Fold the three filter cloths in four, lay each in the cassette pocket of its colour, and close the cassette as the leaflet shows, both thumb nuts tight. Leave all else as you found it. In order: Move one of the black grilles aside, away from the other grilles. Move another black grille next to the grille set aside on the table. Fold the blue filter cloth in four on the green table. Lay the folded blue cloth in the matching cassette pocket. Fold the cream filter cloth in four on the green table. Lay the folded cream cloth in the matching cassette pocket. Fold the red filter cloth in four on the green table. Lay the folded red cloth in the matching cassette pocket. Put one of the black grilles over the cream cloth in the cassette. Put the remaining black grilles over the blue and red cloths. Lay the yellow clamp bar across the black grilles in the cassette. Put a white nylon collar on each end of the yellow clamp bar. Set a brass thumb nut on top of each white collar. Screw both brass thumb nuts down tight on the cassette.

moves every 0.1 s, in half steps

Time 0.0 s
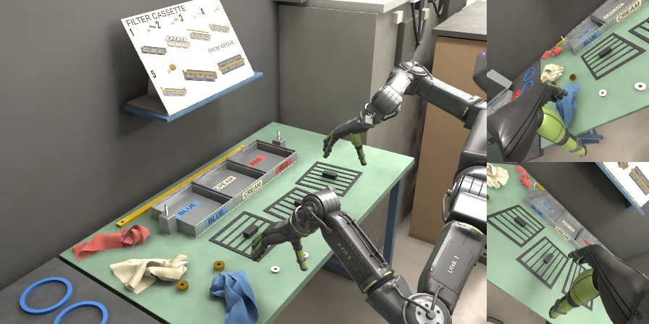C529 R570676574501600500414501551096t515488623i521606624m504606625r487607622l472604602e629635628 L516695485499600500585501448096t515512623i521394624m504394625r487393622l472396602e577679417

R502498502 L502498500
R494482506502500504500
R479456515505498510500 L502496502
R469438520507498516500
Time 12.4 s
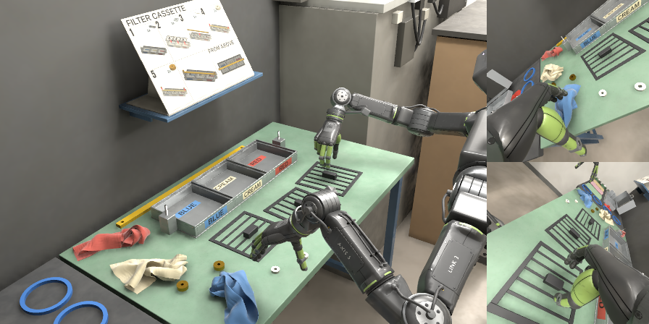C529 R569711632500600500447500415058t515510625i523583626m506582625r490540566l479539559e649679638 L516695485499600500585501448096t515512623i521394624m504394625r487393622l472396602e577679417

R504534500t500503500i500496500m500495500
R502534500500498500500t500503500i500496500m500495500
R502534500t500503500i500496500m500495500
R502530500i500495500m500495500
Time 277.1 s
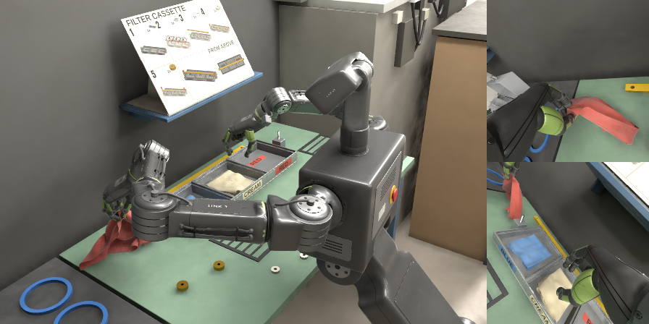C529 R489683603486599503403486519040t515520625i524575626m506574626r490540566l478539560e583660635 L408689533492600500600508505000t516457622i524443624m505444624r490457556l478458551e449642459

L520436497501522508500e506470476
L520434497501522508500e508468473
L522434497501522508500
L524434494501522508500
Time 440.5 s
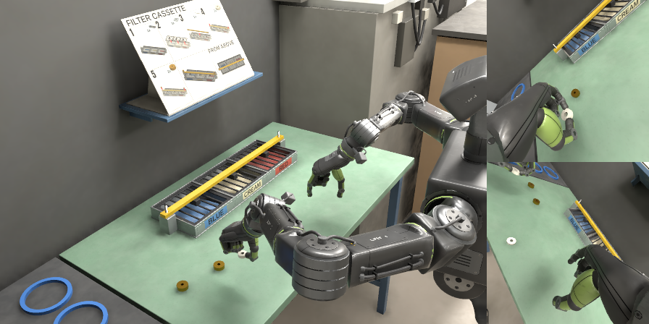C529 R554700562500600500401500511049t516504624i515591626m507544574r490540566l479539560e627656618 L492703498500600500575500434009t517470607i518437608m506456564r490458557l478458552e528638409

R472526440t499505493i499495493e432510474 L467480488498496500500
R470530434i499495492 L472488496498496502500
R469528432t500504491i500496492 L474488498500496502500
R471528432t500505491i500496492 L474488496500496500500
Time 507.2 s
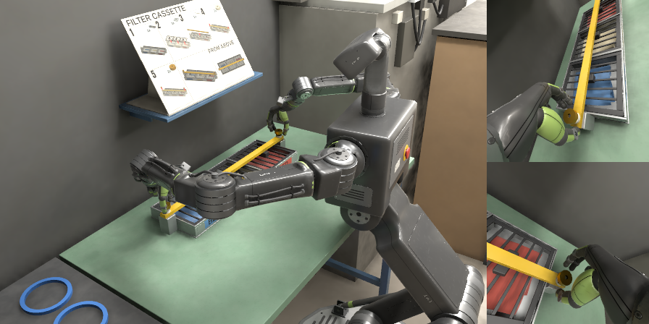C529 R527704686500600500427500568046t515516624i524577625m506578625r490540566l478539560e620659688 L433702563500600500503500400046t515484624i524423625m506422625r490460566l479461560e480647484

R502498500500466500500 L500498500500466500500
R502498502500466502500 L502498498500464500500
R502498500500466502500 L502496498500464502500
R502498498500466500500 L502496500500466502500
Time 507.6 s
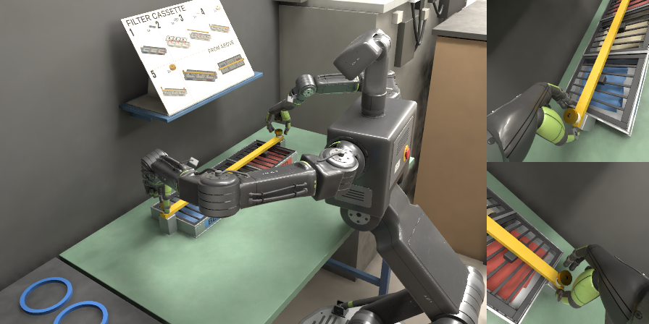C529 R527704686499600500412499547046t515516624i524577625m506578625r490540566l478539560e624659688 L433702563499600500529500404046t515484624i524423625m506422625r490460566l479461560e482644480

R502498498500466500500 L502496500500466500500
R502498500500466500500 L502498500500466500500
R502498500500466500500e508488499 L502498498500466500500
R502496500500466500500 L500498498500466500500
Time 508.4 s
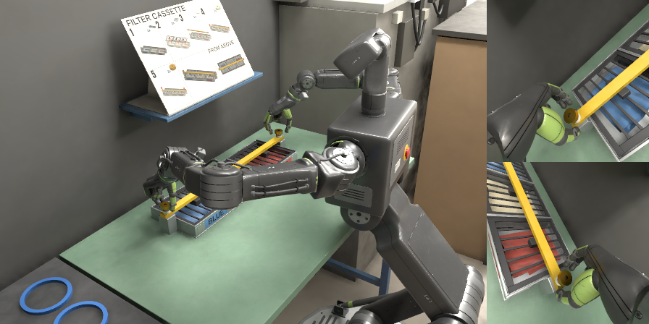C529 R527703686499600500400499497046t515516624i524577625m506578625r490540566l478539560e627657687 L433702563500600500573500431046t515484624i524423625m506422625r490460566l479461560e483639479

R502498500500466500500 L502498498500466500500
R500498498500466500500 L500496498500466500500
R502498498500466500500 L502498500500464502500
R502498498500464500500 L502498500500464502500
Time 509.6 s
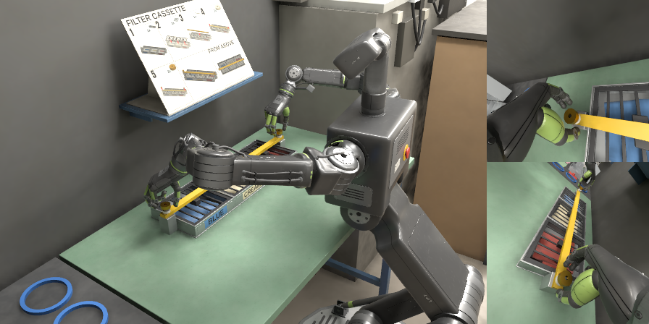C529 R527704686500600499429499430046t515516624i524577625m506578625r490540566l478539560e615660689 L433702563500600500600500499046t515484624i524423625m506422625r490460566l479461560e479634491

hold
hold
Rt500506500i500494500m500494500 Lt500494500i500506500m500505500
Rt500512500i500488500m500488500 L502498498t500488500i500512500m500511500
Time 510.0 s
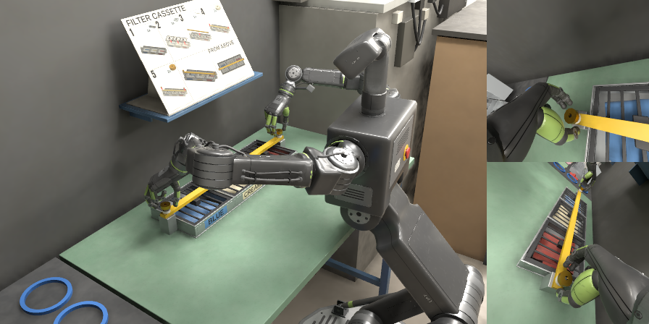C529 R527704686500600499429499430040t515519624i524574625m506574625r490540566l478539560e614660689 L433702563500600499600500499041t515481625i524426625m506425625r490460566l479461560e479634492

Ri500488500m500488500 Lt500488500i500512500m500511500
Rt500503500i500498500m500499500 Lt500497500i500502500m500501500
Rt501510497i499497498m500497498r500500498l501500498 Lt501489497i499504498m500504498r500500498l500499498
Rt502520494i499492497m500492496r500500497 Lt502479493i498509497m500508497r500500497l501500497
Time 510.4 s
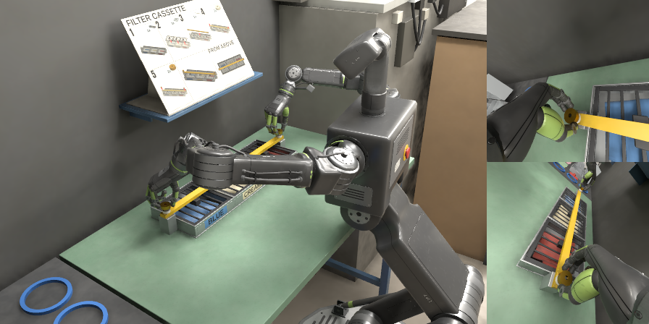C529 R527704686500600499428499430026t515526624i523567625m506567625r490540565l479539559e614660689 L433702563500600499600500499025t515473624i523433625m506432624r490460565l479461559e479634492

R502498498500502500500t502526491i498488496m500488495l501500497 L502498498502502500500t502473490i498513496m499512496l501500497
R500496498500514500500r500500497 L500498498502514500500r500500497l501500497
R500496498500528500500t503525491i498487496m499488496r500500497l500500497 L500498498500528500500t503478493i499513497r500500497
R500496498500534500500r500500497 L500498498500534500500t502482495i499511498m500508498l500500498
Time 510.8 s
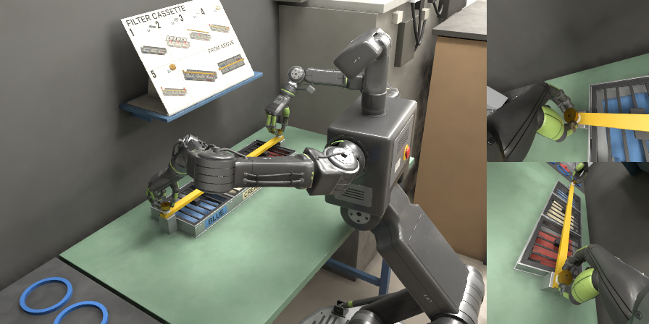C529 R527704686500600499420499441023t515528623i523566624m506566624r490540561l479539555e617660689 L433702563500600499599500485023t515471624i523433625m505434624r490460561l479461555e480635489

R500496498500534500500i499487497r500500497l500500498 L500498498500536500500t502483495m501507498r500500497l500500498
R500496498500534500500m500489496r500501497l500501498 L500498498500536500500i499510497l500500498
R500496498500534502500 L502498498502534500500t501484495i499509497m500505498r500499497l500499498
R502496498502536502500m500490496r500501498l500501498 L502500498502534500500t501485496i499508498l500499498e509502481
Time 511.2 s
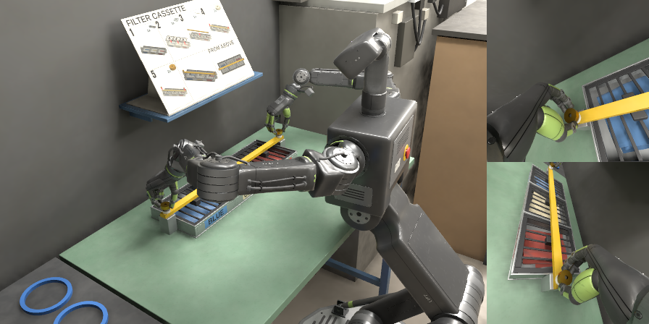C529 R527704686499600499407499463023t515528624i524566625m506565624r490541558l479540553e622659688 L433702563500600500592500460024t516472624i523433625m506434624r490460558l479460553e482637483

R502496498502536500500t503524492i498489496m500491496l500501498 L502498498500534500500r500499498
R500496498500534500500t503522493i498489497m500491497r499501499 L500498500500534500500t501484495r500499499l500499499
R500496498500534500500t503521493m500492497l500501499 L500500500500534500500i499510497m500506498l500499499
R500496498500534500500i498490497r499501499 L502500498500536500500t501482494r499499499
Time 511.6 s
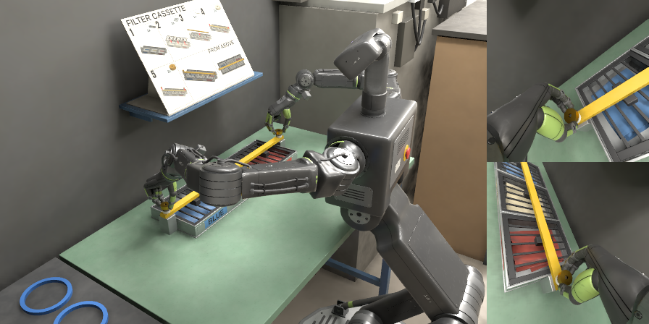C529 R527704686500600500401500489023t515528624i524566625m506566625r490541557l478542551e626658687 L433702563499600499578500438024t516472624i523434625m506434624r490459557l478459551e483637480

R500496498500534500500t503520494r500502499 L502500498500536498500t500483495r499499499l500499499
R500496498500536500500t503519494i498491497m500493497 L502500498500534498500t501482495r500499499
R500496500500536500500 L502498500502534500500m500506498r500498499
R502496500500534500500 L502498500502534500500t501481494i499510497m500507498
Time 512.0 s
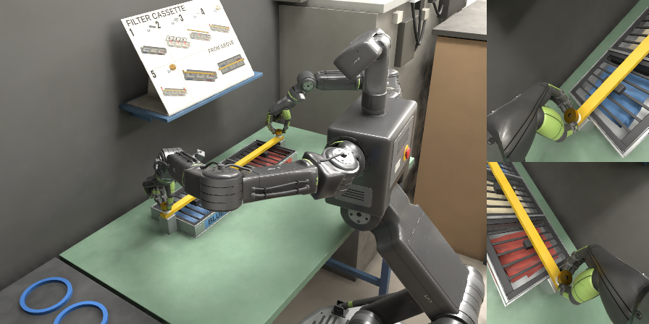C529 R527704686500600500401500515023t515527624i523566625m506566624r490543556l478542551e627658687 L433702563500600500560500420023t515472624i523434625m506434624r490457556l478458551e483640478

R502496500500534502500t503521493i499490497m500492497 L502500500500536500500t501482495i499509498m500506498
R502496500500536500500t503523493i499489497m500491497 L502500500500536500500
R500496498500536500500t503524491i498488496m500490496 L502498500500536500500t502479493i499510497m500507497e495504508
R500496498500534500500t503525491i498487496 L502500500500534500500t502476492i499512496m500509497
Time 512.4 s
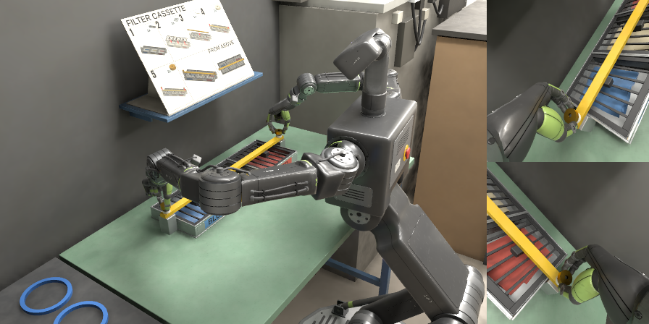C529 R527704686499600500408500540023t515528624i524566625m506566624r490543556l478542551e626658687 L433701563500600500537500407023t515472624i524434625m506434624r490457555l478458551e483642479

R500496498500534500500t503524492i498488496 L502500500500534500500t503474491i498513496m500510497
R500496500500534500500e484496505 L502498500500536500500t503476492i498511497m500508497
R502496500500534500500 L502500500500536500500t503474491i498512497m500509497
R502496500500536500500t504523493i498489497m500491497 L504500500500534500500t503475491
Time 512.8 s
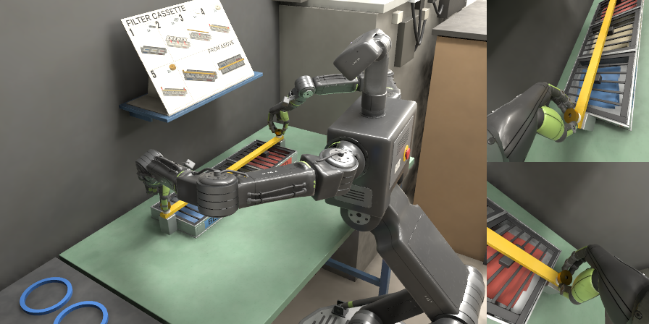C529 R527704686499600500422499562023t515528624i524566625m506566624r490543556l478542551e623658688 L433701563499600501511501401023t515472624i523434625m506435624r490457555l478458551e481645481

R502496500500536500500 L504500500500534500500t502476492i499512496m500508497
R502496500500534500500t503521493m500492497 L504500500500536500500t502478492i499511496
R502496498500534500500 L504500500498536500500t502479493m500507497
R502498498500536500500t502519494i499490497 L504500500498536500500t502480494i499510498
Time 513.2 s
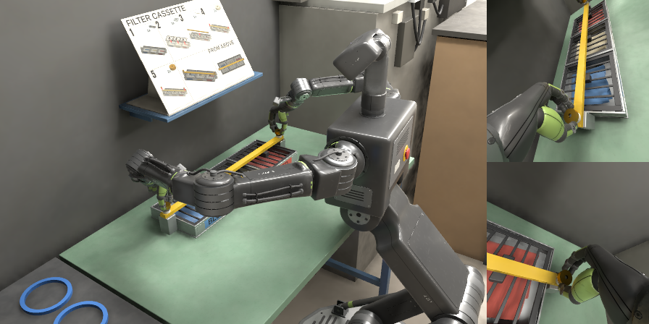C529 R527704686499600500441499580023t515528624i523566625m506566625r490543556l478542551e617659689 L432702563499600501485501401023t515473624i524435625m506435624r490457555l478458551e479647486

R502498500500534500500m500492497 L504500500498534498500t502479493i499510497e488500533
R502496500500534498500 L504500500500534498500t502477493
R502496500500534498500 L504500500500536500500
R502498500500534500500 L504500500498536500500
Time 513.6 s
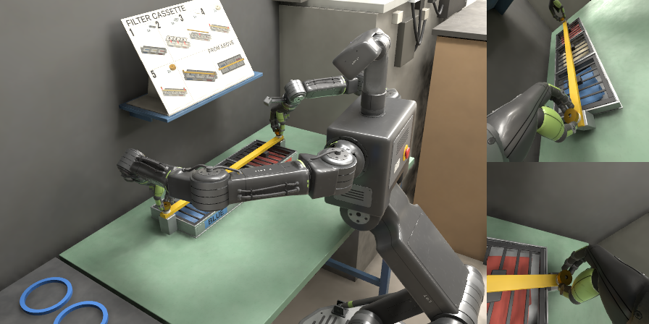C529 R527704686500600500463500593023t515528624i524566625m506566625r490543556l478542551e610660689 L432702563500600501460501408023t515472624i524435625m506435624r490457555l478458551e476648493

R502498500500532500500 L504498500498532500500
R502496500500520500500 L504498500498520500500
R502496500500508500500
hold
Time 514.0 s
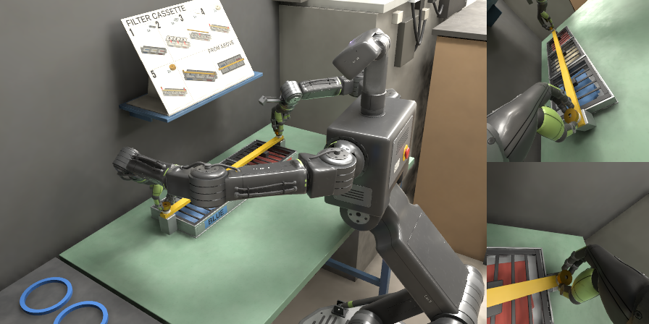C529 R527704686500600501475499597023t515528624i524566625m506566625r490543556l478542551e605661689 L432702563500600501449500414023t515473624i524435625m506435624r490457555l478458551e475649497

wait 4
Rt504519494
hold
hold
Rt501510498i499495499m500496499 Lt501489497i499505499m500503499
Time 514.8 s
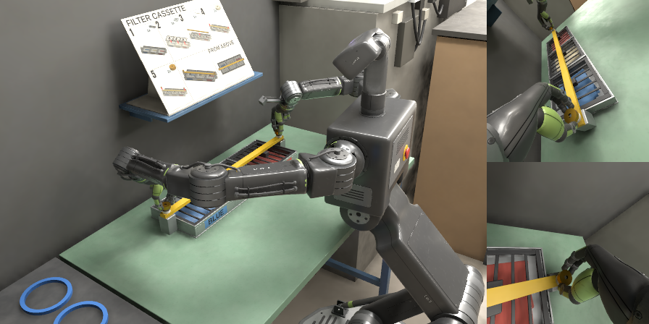C529 R527704686500600501475499597023t516528624i524566625m506566625r490543556l478542551e605661689 L432701563500600501449500414023t515473624i524434625m506435624r490457555l478458551e475649498

Rt499500500i500499500m500500501 Lt500499500i500501500m500501500
Rt499498500i500502500m500502500 Lt500502500i500498500m500498500
Rt500496500i500504500m500504500 Lt500504500i500496500m500496500
Rt500490500i500511500m500511500r500499502l500499501 L504500498500500500500t500510499i500489500m500488500r500501502l500501501
Rt500490500i500509500r500500504l500500503 Lt501510500m500490501r500504504l501503503
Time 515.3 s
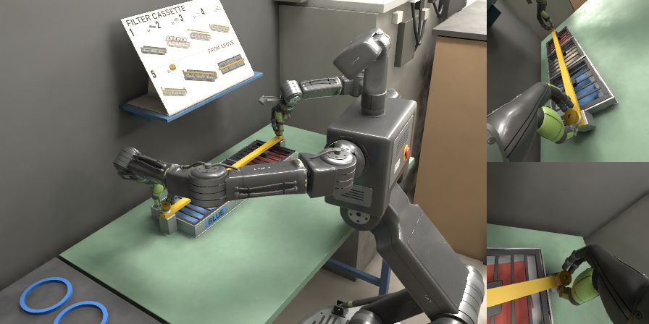C529 R527703686500600501475499597034t515522624i524571625m506571625r490543556l478542551e605661689 L433702563500600501449500414034t514478624i524430625m506429624r490457556l478458551e475649498

Rt500494500m500506500r500499504l500499503 L502498498500500500500t501507500r500501505l500502504
Rr500498506l501497504 Lt500501500r500501503l501501506
Rr500498505l501498505 Lt500499500r500500506l501500505
Rr500499504l500500503
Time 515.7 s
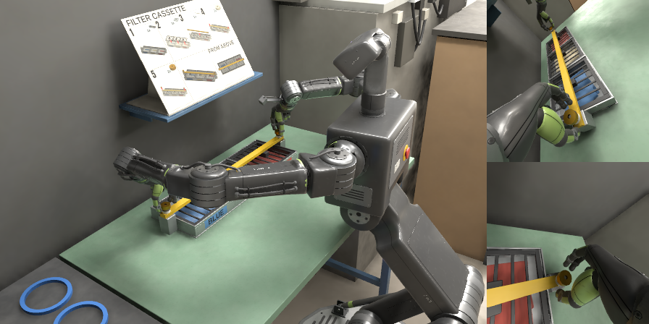C529 R527703686500600501475499597046t515516624i524577625m506577625r490541563l479539556e605661689 L433702563500600501449500414046t515484624i524423625m506423625r490459561l479460557e475649497

Rr500500502l500501503 Lr500501504l500500502
Rr500500502l500500502 L500498500r500500502
R502498500500492500500l501500501 L500498500500492500500l500500501
R502498500500478500500l501499501 L502498500500478500500
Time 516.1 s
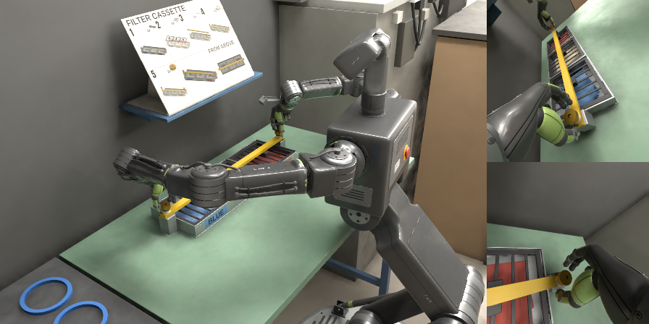C529 R527704686500600500473500596046t515516624i524577625m506577625r490540566l478539559e606661689 L433702563500600500451500413046t515484624i524423625m506423625r490460566l478461559e475649497

R504498500500468500500 L502496498500468500500
R504498498500466500500 L502496498500466502500e510492467
R502498498500466500500 L502498498500466502500
R502498500500466500500 L502500500500466500500
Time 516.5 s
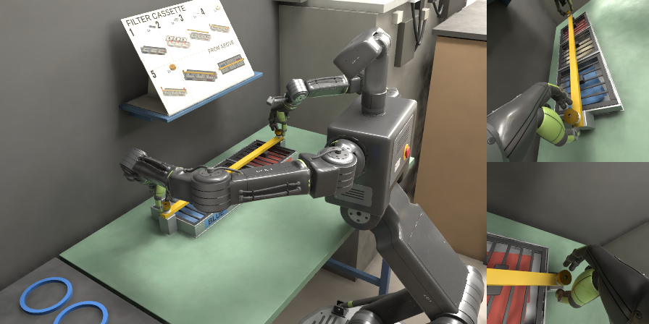C529 R527703686500600500450500587046t515516624i524577625m506577625r490540566l479539560e613659689 L433702563499600500474500403046t515484624i524423625m506423625r490460566l478461559e477648490

R502498500500466502500 L502500500500466500500
R502498500500464502500 L502496500500466502500
R502498500500464500500 L502496498502466502500e512484475
R502496500500466500500 L502498498502466500500
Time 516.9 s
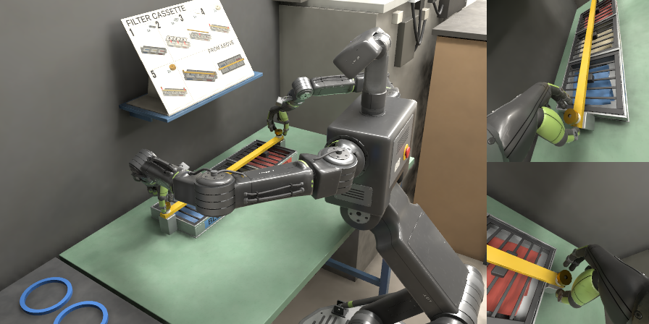C529 R527704686500600500429500570046t515516624i524577625m506577625r490540566l479539560e620659688 L433702563499600500500500400046t515484624i524423625m506423625r490460566l478461559e480646484

R502496500500466500500 L502498498500464500500
R502498500500466500500 L502496500500466500500
R502498500500466502500 L502498500500466500500
R502498500500466502500 L502498500500466502500
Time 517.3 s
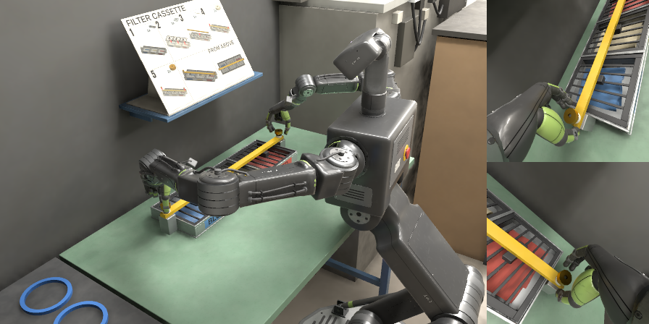C529 R527703686500600500413500550046t515516624i524577625m506577625r490540566l479539560e625658688 L433702563500600500526500403046t515484624i524423625m506423625r490460566l478461559e482643480

R502498500500466500500 L502496500500466502500
R502498500500466500500 L502496498500466500500
R502498498500466500500 L500498498500464500500
R502498498500466500500 L500498500500464500500e502478504
